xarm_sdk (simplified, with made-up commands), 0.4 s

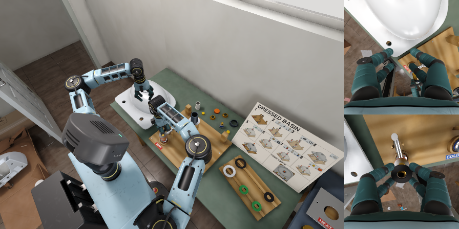R 367 171 171, 0 0 -100, -22 -98 0, 28, tips 18 -22 131, 19 23 131, -19 24 131, -19 -24 131. L 411 371 248, 0 0 -100, 81 -59 0, 33, tips 19 25 131, 19 -25 131, -19 -25 131, -19 25 131. Base. Camera 111 -288 1013, 35 47 -81, 74 -67 -7
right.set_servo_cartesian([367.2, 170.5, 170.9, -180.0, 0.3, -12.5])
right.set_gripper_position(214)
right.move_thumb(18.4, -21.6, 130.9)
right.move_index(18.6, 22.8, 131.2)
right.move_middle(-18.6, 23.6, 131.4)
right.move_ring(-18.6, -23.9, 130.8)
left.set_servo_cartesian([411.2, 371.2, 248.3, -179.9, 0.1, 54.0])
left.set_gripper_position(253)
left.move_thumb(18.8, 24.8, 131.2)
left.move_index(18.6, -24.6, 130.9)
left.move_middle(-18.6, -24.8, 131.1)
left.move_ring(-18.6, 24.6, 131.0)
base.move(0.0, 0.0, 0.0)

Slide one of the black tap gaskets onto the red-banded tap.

right.set_servo_cartesian([362.9, 171.2, 162.0, -179.9, 8.3, -12.5])
right.set_gripper_position(103)
right.move_thumb(18.3, -19.6, 130.4)
right.move_index(18.6, 18.2, 130.3)
right.move_middle(-18.6, 18.5, 130.4)
right.move_ring(-18.6, -19.3, 129.8)
left.set_servo_cartesian([411.3, 371.0, 248.3, -179.9, 0.1, 54.0])
left.set_gripper_position(259)
left.move_thumb(18.8, 25.0, 131.2)
left.move_index(18.6, -25.5, 130.9)
left.move_middle(-18.6, -24.7, 131.1)
left.move_ring(-18.6, 24.9, 131.1)
base.move(0.1, 0.0, 0.0)
